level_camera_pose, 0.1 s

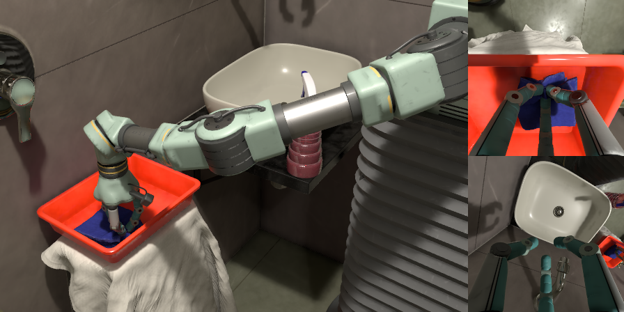R 156 315 1467, 0 100 0, -61 0 -79, 30, tips 0 -23 147, 20 12 147, -20 11 147. L -251 761 900, 0 100 0, -10 0 -100, 5, tips 0 8 146, 9 -7 148, -10 -7 147. Camera 1482, 0 54 84, 100 1 0
R539579617500600500439500421030t500500500i500500500m500500500 L437690475500600500490500400005t500500500i500500500m500500500

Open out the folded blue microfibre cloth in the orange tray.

Ri500500501m500500501 L437687476500600500490500400045t500468476i460525459m538523463
